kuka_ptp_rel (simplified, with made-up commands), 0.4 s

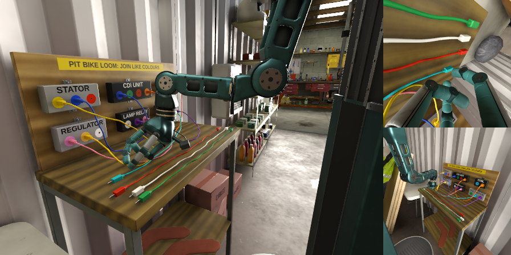R joints -7 5 91 6 -90 -47, 480 143 37, 44 60 -67, 39 54 75, 29, tips 0 29 107, 17 10 153, -16 9 152. Torso joints 806. Base. Camera 203 560 267, 25 -93 -27, -97 -25 -2

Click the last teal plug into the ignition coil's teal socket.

PTP_REL {A1 0.41, A2 2.49, A3 -3.72, A4 0.23, A5 0.89, A6 -1.87}
GRIP(29.2)
SET_middle({middle_x -0.9, middle_y -0.4, middle_z -0.8})
